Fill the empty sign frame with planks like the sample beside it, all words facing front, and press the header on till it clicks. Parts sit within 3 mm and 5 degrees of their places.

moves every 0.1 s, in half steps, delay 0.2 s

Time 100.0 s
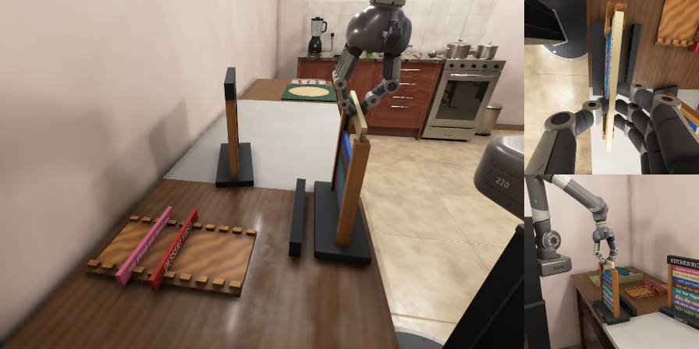C530 R550538392492599508402491515005t500485676i530514678m500513678r470513678e621416335

R500512500492500502500t500513495m500493497e470498494
R500514500492500502500e466498495
R500522500
R500532500498500500500
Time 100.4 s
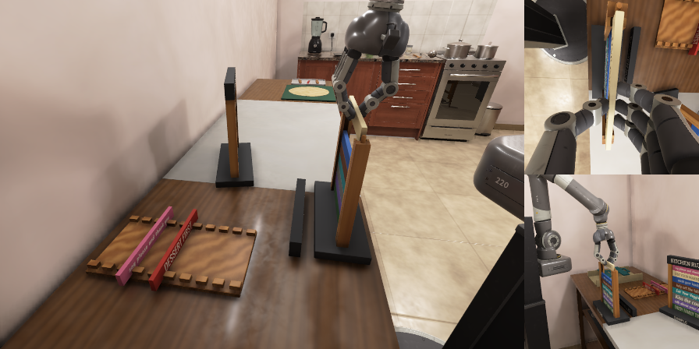C530 R550541393491600503402490515005t500485676i530513678m500513677r470513678e614415334

R500544500498500500500
R500552500
R500546498
R500534498t500510495i500494498m500495498r500494497
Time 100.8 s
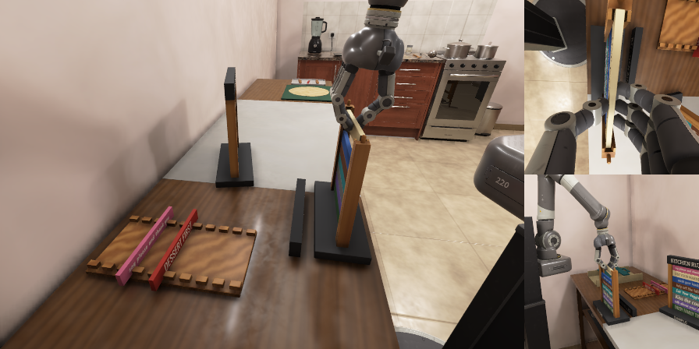C530 R550550393491600501402491515005t500485676i530513678m500513677r470513678e596416329

R502520498t500504498i500498499m500498499r500498499
Rt500499500i500501500m500501500r500501500
Rt500498500i500502500m500502500r500502500
Rt500497500i500503500m500503500r500503500
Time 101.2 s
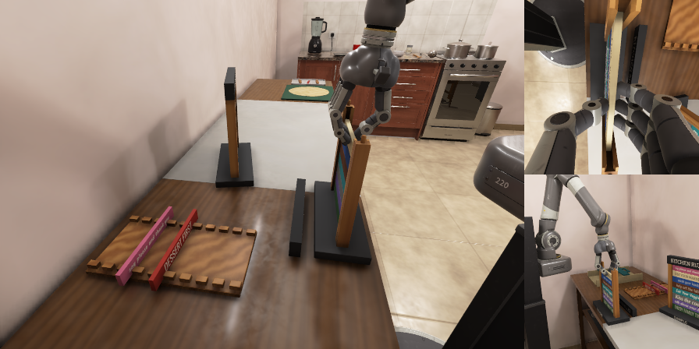C530 R550555393491600501402491515007t500484676i530515678m500514678r470513678e589417329

Rt500497500i500503500m500503500r500503500
hold
Rt500498500r500503500
Rr500502500
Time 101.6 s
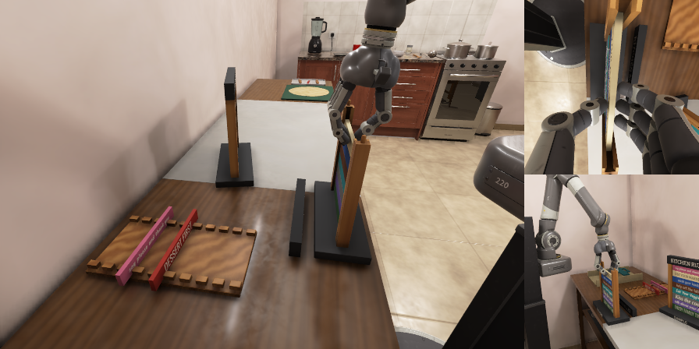C530 R550555393491600501402491515014t500480676i530518678m500518678r470518678e589417329

Rt500499500
Rm500501500
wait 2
R498476500
R492456502t500502500i500498500m500498500r500498500
R464456505t500504499m500499500
R430468511t500501500m500498500
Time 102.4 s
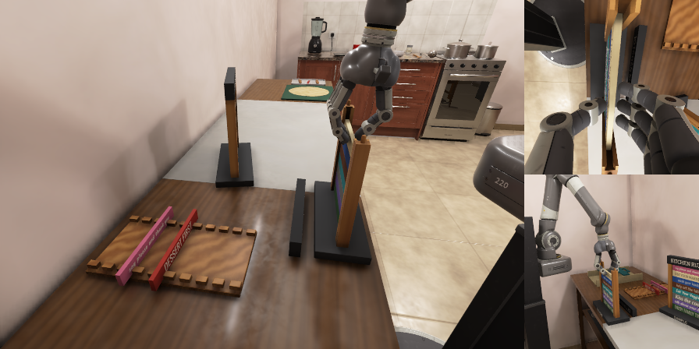C530 R550551393491600501402490515016t500480676i530518678m500518678r470518678e596416329

R404486510t500504498i500498499r500498499
R398502504t500499500i500501500r500499500
R402516490i500501500e400532478
R404528478500500500500i500501500r500501500e412534479
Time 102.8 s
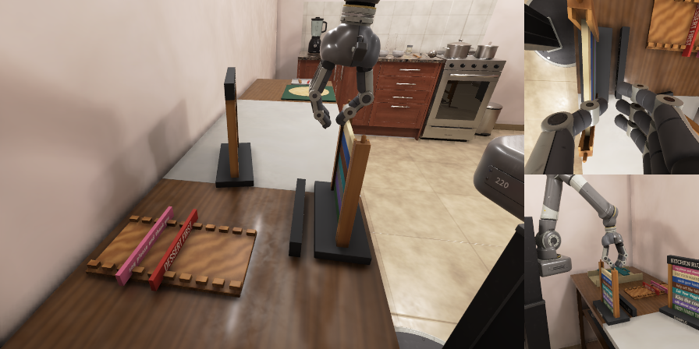C530 R534545395491600501402491515011t500483675i530516678m500517678r470516678e579419325

R407538467e426534481
R411542463
R413542461500502502500
R413542461
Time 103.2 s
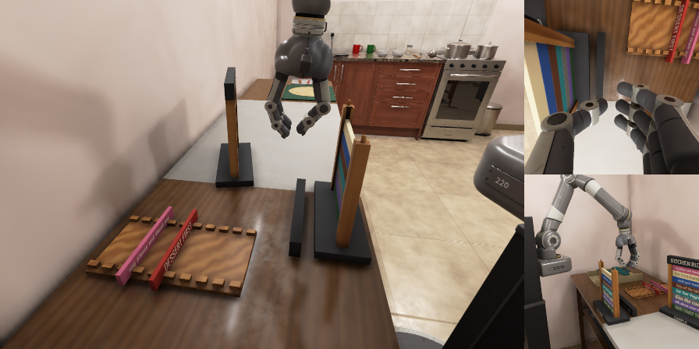C530 R512552389492600501401492515012t500481675i530517678m500516678r470517678e561428321

R409540463
R409540467
R408540469500500500500e440554479
R408538469
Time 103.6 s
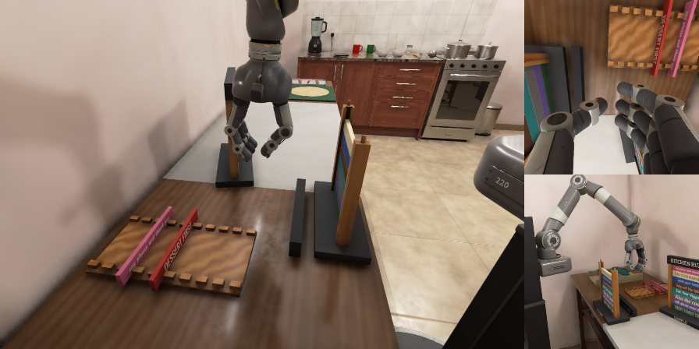C530 R492561381493600501402492516012t500481675i530517678m500516678r470517678e547437317

R406538471
R406538477
R404538479
R402536476
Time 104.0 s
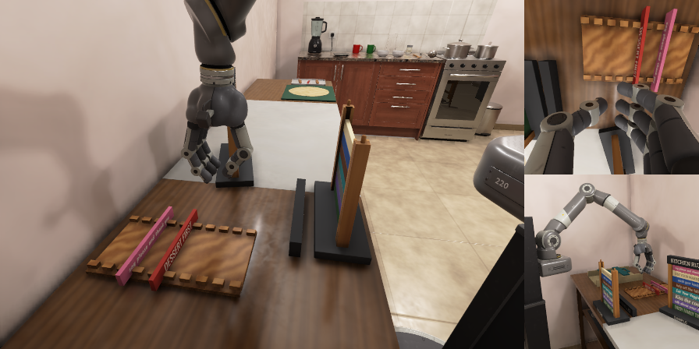C530 R472570374494600501401494516012t500481675i530517678m500516678r470517678e534451315

R404536477e452574497
R406536481502502502500
R410542481
R422546483500500502500
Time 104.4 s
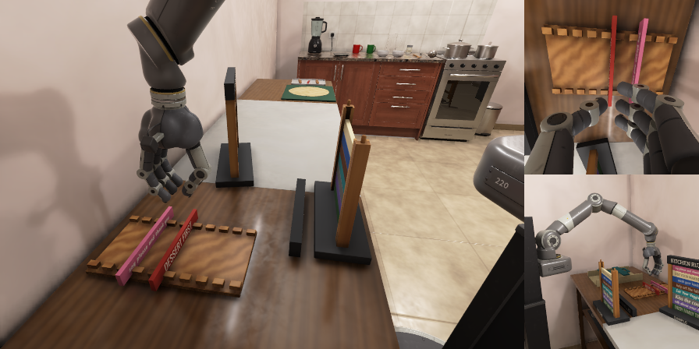C530 R450579369494600501401494516012t500481675i530517678m500516678r470517678e523468314

R452548491
R478546498
R494526502
R498506502
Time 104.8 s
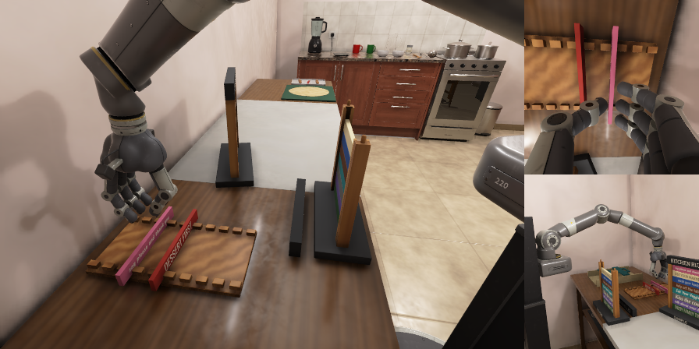C530 R436589365494600501402494516012t500481675i530517678m500516678r470517678e517482318

hold
hold
R500518502
R502536502
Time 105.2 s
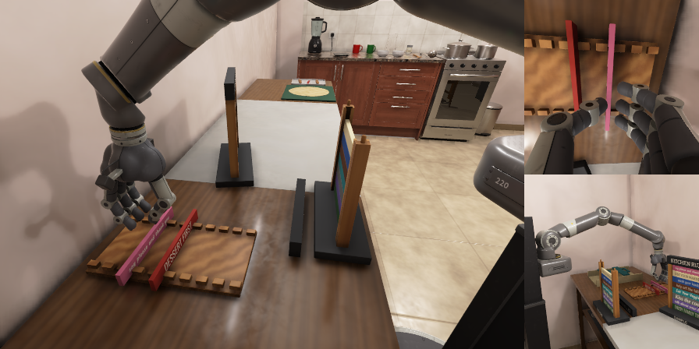C530 R436591366493600501402493516012t500481675i530517678m500516678r470517678e517482318

R502546502
R502544500
R502536500
R500524500
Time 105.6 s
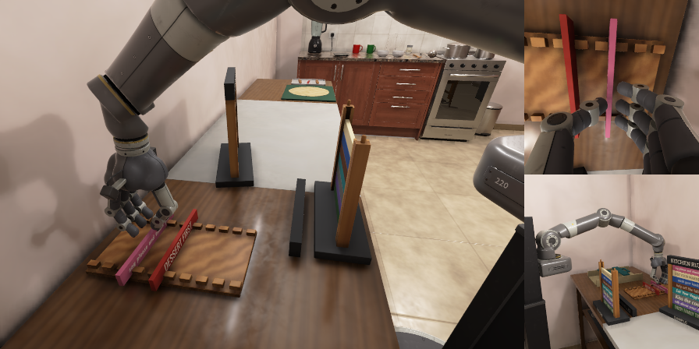C530 R436599366493600501402493516012t500481675i530517678m500516678r470517678e516487319

hold
R500502500
hold
R500500500t500503500i500497500m500497500r500497500
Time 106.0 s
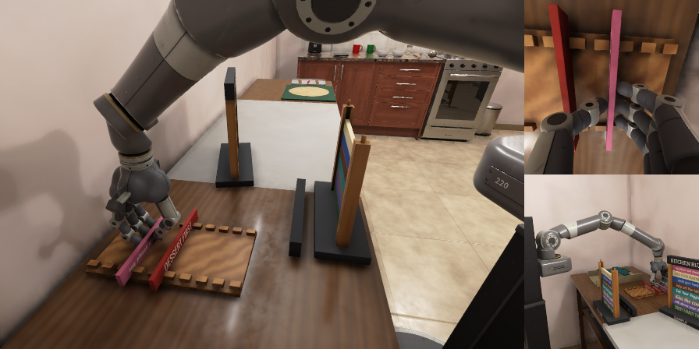C530 R436604366493600501402493516012t500481675i530517678m500516678r470517678e515489319

Rt500504500i500496500m500496500r500496500
Ri500496500m500496500
Rt500499500i500496500m500499500r500496500
Ri500501500m500501500r500496500
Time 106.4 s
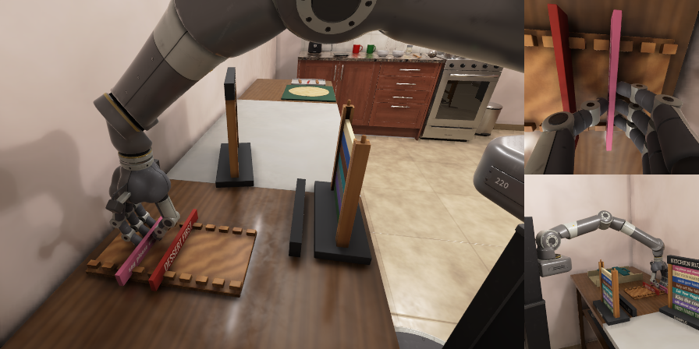C530 R436604366493600501402493516008t500483676i530514678m500514678r470514678e515489319

Rt500505498i500498499m500498499r500499499
Rt500512495i500496498m500495498r500498498
Rt500516494i500493498m500493498r500495498
R500500500t500514495r500494498
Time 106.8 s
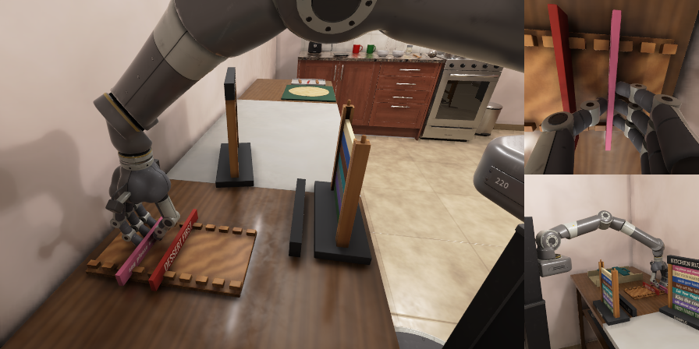C530 R436604366493600501402493516006t500484675i530513678m500513678r470513678e515489319

Rt500512495i500493497m500493497
Rm500492497r500493497
hold
hold
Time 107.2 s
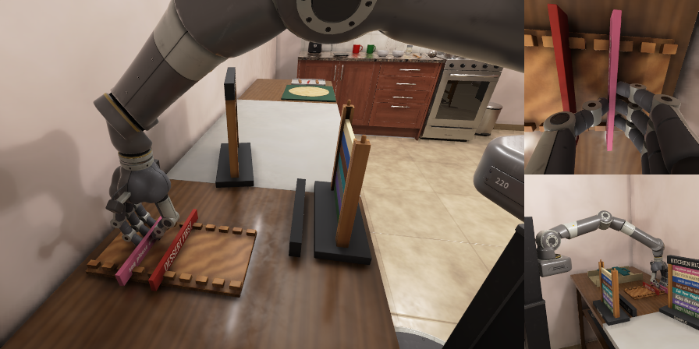C530 R436604366493600501402493516005t500485675i530513678m500513678r470514678e515489319

R500476500
R500450500e508472490
R504424500e512458486
R512410502
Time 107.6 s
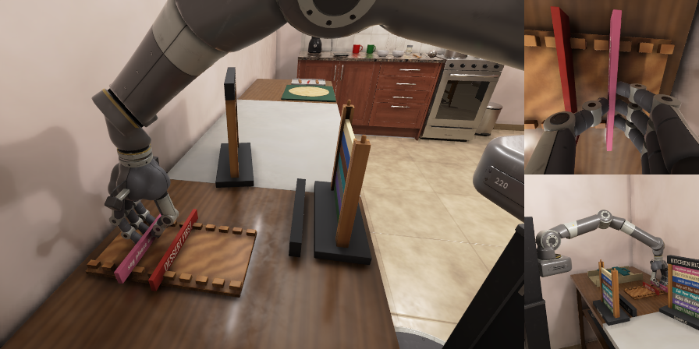C530 R436599366493600501402493516005t500485675i530513678m500513678r470513678e516486318

R532408506
R556416515
R574430517
R586442521502500498500
